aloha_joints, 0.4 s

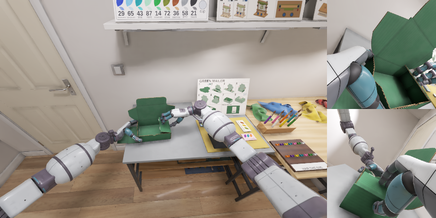R joints 49 28 -35 70 115 -74 -87, 696 -76 882, -2 61 -79, -4 79 61, 51, tips 21 22 153, 30 92 155, 6 95 155. L joints 39 45 -52 88 131 -19 -7, 680 107 843, -3 -94 -34, -100 2 4, 119, tips 20 24 145, 29 -144 143, 6 -140 149. Torso joints 540. Base. Camera 149 -6 1524, 74 -6 -67, -8 -100 0
[0.685, 0.791, -0.911, 1.533, 2.286, -0.330, -0.121, 1.00, 0.020, 0.024, 0.145, 0.029, -0.144, 0.143, 0.006, -0.140, 0.149, 0.850, 0.495, -0.616, 1.226, 2.005, -1.298, -1.511, 0.43, 0.021, 0.022, 0.153, 0.030, 0.092, 0.155, 0.006, 0.095, 0.155, 0.540, 0.000, 0.000, 0.000]

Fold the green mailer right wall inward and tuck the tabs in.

[0.685, 0.788, -0.912, 1.533, 2.284, -0.329, -0.124, 1.00, 0.020, 0.010, 0.150, 0.029, -0.138, 0.146, 0.006, -0.132, 0.151, 0.890, 0.522, -0.694, 1.296, 1.867, -1.250, -1.396, 0.30, 0.022, 0.029, 0.152, 0.030, 0.088, 0.154, 0.006, 0.093, 0.154, 0.540, 0.000, 0.000, 0.000]
